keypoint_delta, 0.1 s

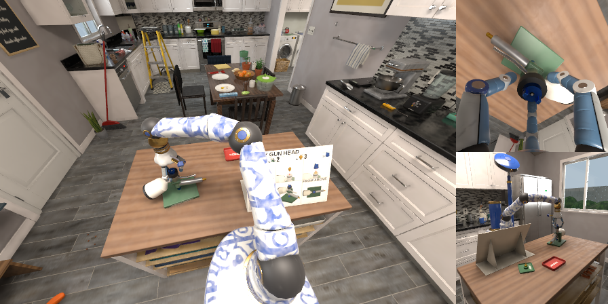R -258 567 432, 1 100 0, -90 1 -45, 58, tips 0 -37 146, 32 19 147, -32 19 146. Base. Head -10 45. Camera 745, 0 71 71, 100 0 0

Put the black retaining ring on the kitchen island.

R500499500504500499494500500t500500500i500500500m500500500 B500500500
